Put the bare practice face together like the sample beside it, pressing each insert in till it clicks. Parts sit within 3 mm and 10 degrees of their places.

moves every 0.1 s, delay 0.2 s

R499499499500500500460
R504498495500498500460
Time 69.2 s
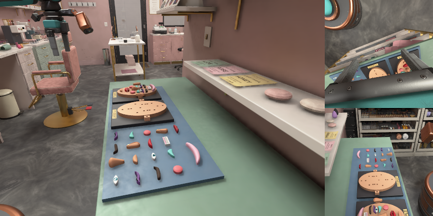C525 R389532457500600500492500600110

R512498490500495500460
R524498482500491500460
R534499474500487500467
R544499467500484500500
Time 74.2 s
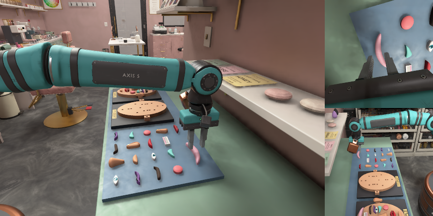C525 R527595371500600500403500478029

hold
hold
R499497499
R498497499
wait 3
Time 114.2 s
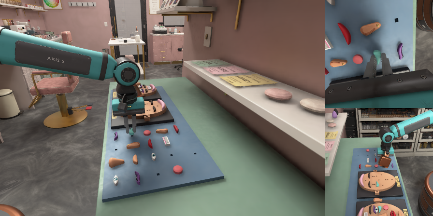C525 R469595398500600500402500479014

R511477557
R512489563
R512498562
R510503556
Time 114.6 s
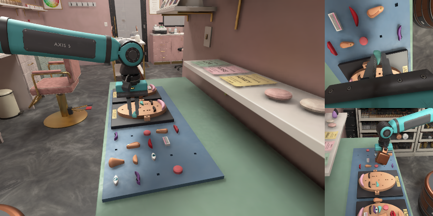C525 R472582410500600500402500479014

R508506544
R505508532
R503506517
R500502507
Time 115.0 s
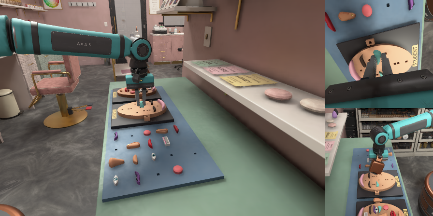C525 R476583430500600500402500479014

hold
hold
hold
R500507499
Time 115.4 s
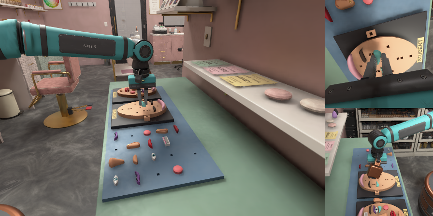C525 R477585435500600500402500479014

R500514499
R499518499
R499514499
R499507499
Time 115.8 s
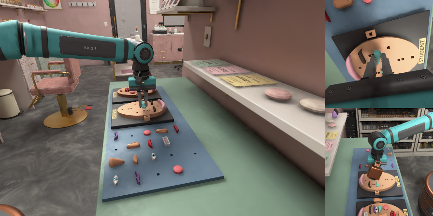C525 R477588435500600500402500479014

R499502499
hold
hold
hold
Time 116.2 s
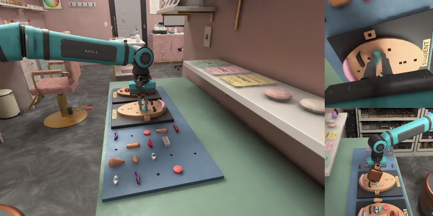C525 R477591435500600500402500479014

R499506499
R500513499
R500513499
R500510499
R499505499
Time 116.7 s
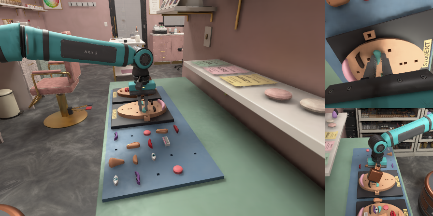C525 R477592435501600500402501479014

R499500499500500500510
R499499499500500500506
R499497499
hold
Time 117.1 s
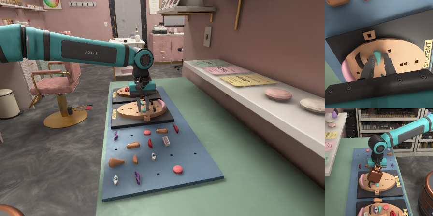C525 R477593435500600500402500479024

hold
R499497499
hold
hold
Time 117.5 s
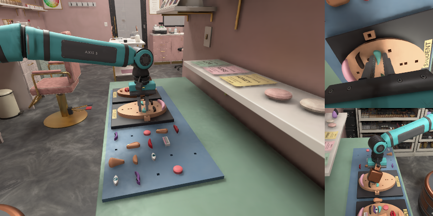C525 R477593435500600500402500479020

R499490499
R500482497
R502477486
R506479471500500500503
R509486454
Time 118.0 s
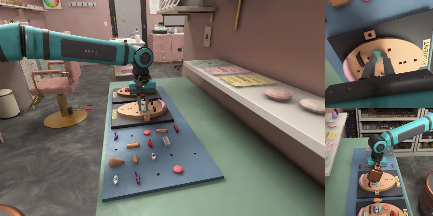C525 R477590435500600500402500479020

R512491443
R514497437
R514500434500499500500
R514504434
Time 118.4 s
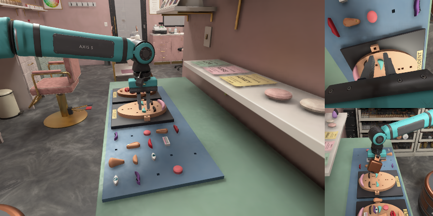C525 R480585422500600500402500479023

R513507435
R512513441
R511517448
R508519462
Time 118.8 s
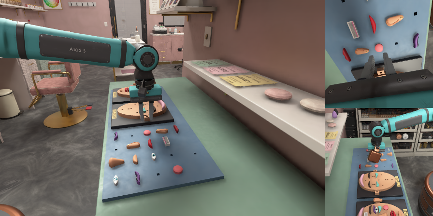C525 R484586399500600500402500478023

R505518474
R502512487
hold
R499500499
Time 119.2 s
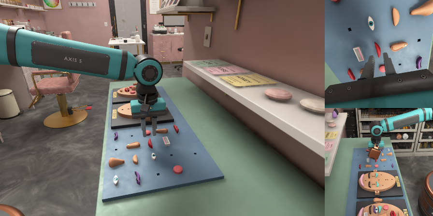C525 R487593384500600500402500478023

hold
hold
hold
R499506500
R499513500
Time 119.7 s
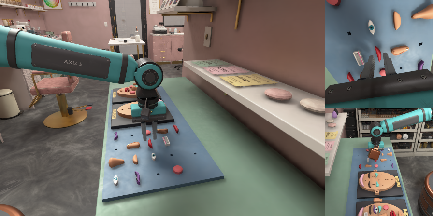C525 R487595383500600500402500478023

R499517500
R499514499
R499508499
hold
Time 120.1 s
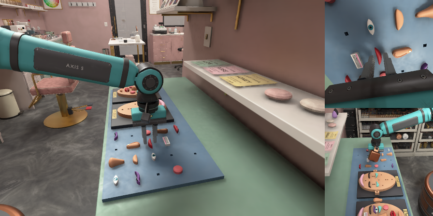C525 R488599383500600500402500478023

hold
hold
R499498499500500500477
hold
hold
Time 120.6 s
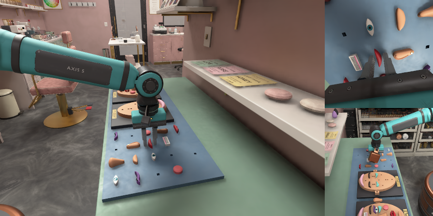C525 R487601383500600500402500478023

hold
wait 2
R499489500
R499479501
R496467506
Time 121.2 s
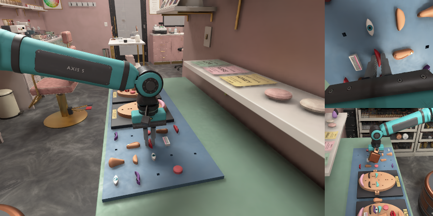C525 R487601383500600500402500478011

R491462514
R483462529
R476467542
R471476552
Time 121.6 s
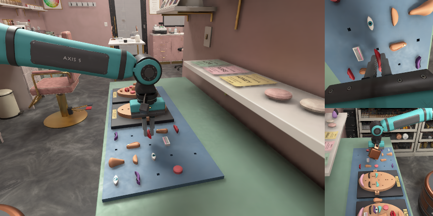C525 R486590386500600500402500478011

R468484557
R467492558
R467495559
R467498558
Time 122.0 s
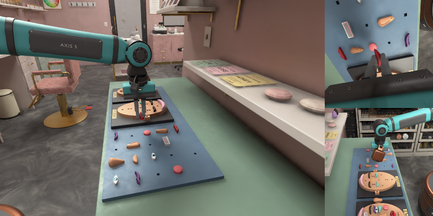C525 R477582405500600499402500478011

R468499558
R469501554
R472502549
R478505538
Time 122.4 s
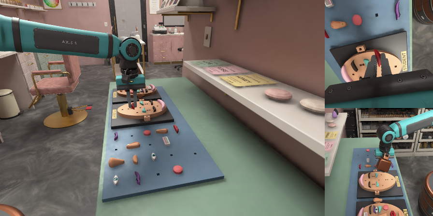C525 R466582426500600499402500478011

R484507527
R491506514
hold
hold
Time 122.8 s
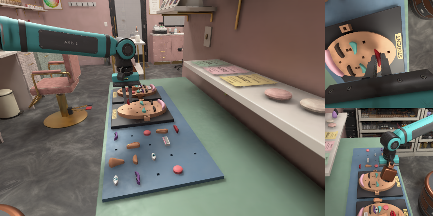C525 R460584439500600499402500478011

R499499499
hold
hold
hold
R499506499
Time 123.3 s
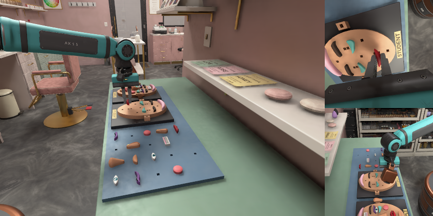C525 R459585440500600500402500478011

R499514499
R500517499
R500514499
R499507499
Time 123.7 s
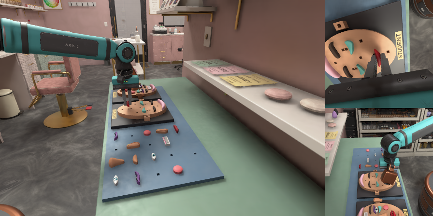C525 R459588440500600500402500478011

hold
hold
hold
R499506499
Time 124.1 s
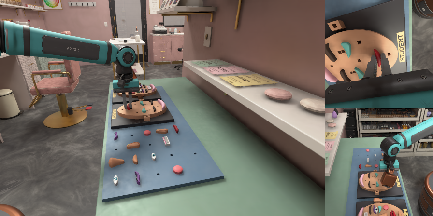C525 R459591440500600499402500478012

R500513499
R500513499
R500510499
R500505499
R500500499500500500510
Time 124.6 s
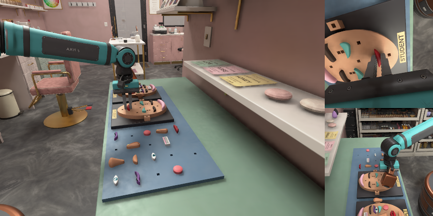C525 R459592440500600500402500478012

R499499499500500500505
hold
hold
hold
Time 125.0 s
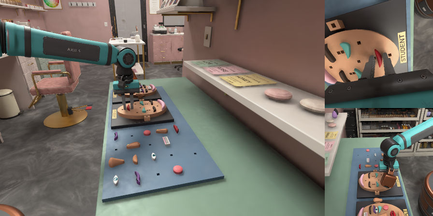C525 R459593440500600499402500478016

hold
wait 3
R500490499
R500482497
R503477485
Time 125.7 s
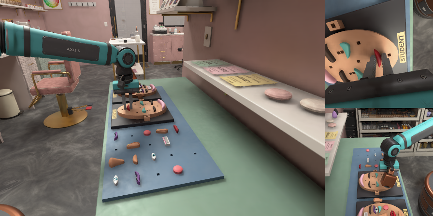C525 R459592440500600500402500478016

R507479471501500500509
R512486453
R515492441
R516496434
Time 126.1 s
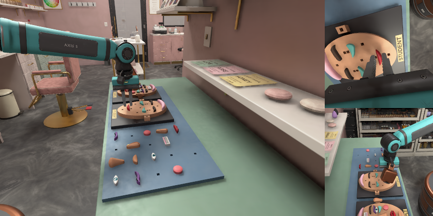C525 R460586436500600500402500478017

R516497432
R517499432
R517499432
R517500432
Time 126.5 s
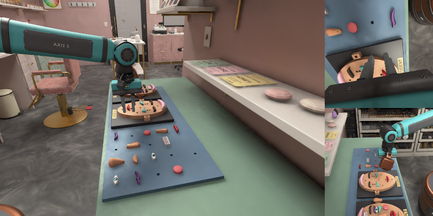C525 R466585412500600501402500478025

R517500432
R517503431
R517507433
R515512438
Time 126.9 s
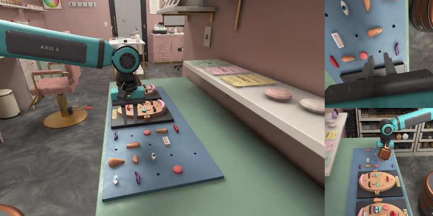C525 R470585391500600501402500478025

R513517445
R510520459
R506520473
R503514487
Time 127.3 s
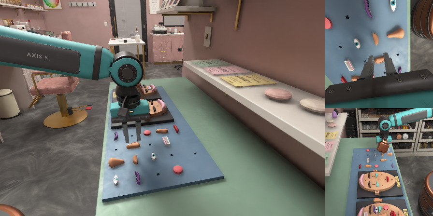C525 R475589369500600501402500478025

hold
hold
hold
hold
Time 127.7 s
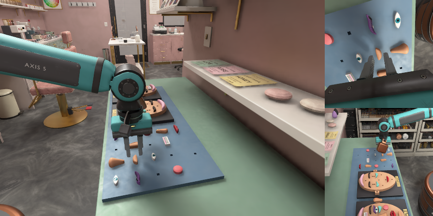C525 R477595362500600501402500478025

hold
R499499500
R499499501
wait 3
R499506499
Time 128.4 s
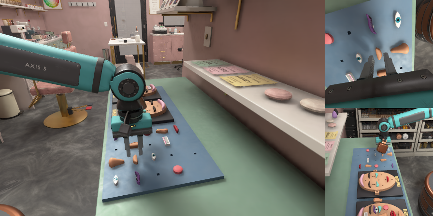C525 R477595363500600500402500478025

R499513500
R499517500
R499514500
R499508499
hold
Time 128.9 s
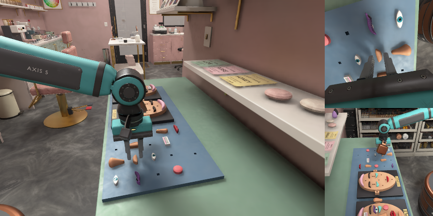C525 R477598363500600500402500478025

hold
hold
R499498500500500500475
hold
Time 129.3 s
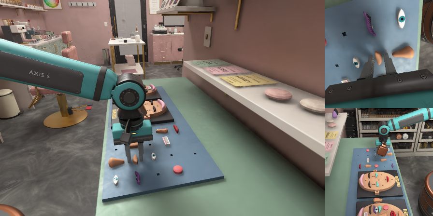C525 R477601363500600500402500478025

hold
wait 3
R499489500
R499479501
R496466508
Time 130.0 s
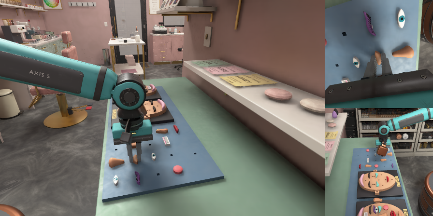C525 R477601363500600500402500478013

R492461518
R487462534
R482467549
R478477559
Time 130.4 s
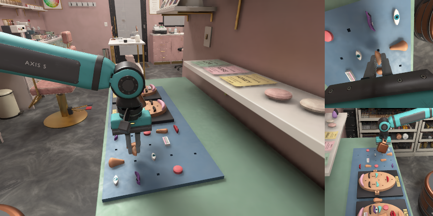C525 R476592365500600500402500478013

R476485564
R475493566
R475496567
R475498567
